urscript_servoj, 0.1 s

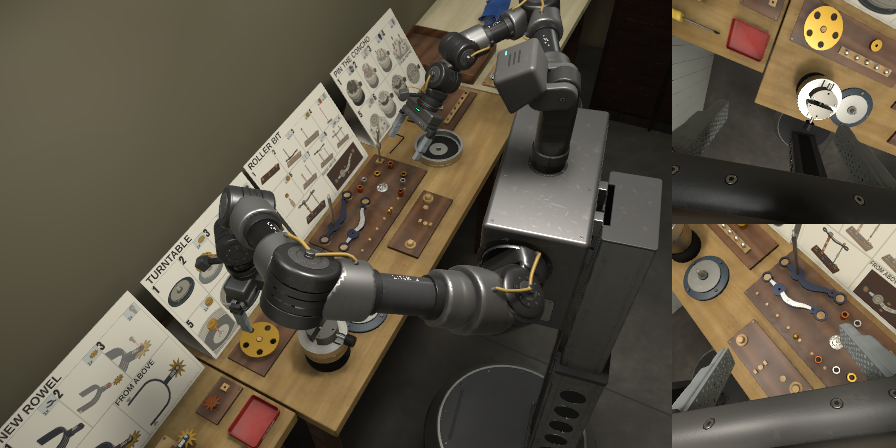R joints 113 81 -123 130 -43 -1 -94, 437 -346 1114, 39 47 -79, 77 -64 0, 110. L joints 128 33 -128 95 -72 30 147, 548 314 1231, 0 0 -100, 0 -100 0, 110. Torso joints 880. Base. Camera 34 868 2261, 32 -58 -75, -93 -36 -12
servoj([1.9754, 1.4186, -2.1438, 2.2727, -0.7464, -0.0225, -1.6462]) # right
rq_move(0) # right
servoj([2.2288, 0.5729, -2.2278, 1.6609, -1.2598, 0.5161, 2.5580]) # left
rq_move(0) # left
set_torso([0.880])
set_base([0.000, 0.000, 0.0000])

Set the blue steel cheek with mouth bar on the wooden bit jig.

servoj([1.9430, 1.4583, -2.1498, 2.2938, -0.6818, -0.0971, -1.6238]) # right
servoj([2.2268, 0.5718, -2.2295, 1.6566, -1.2592, 0.5161, 2.5549]) # left
set_base([0.000, 0.000, 0.0004])
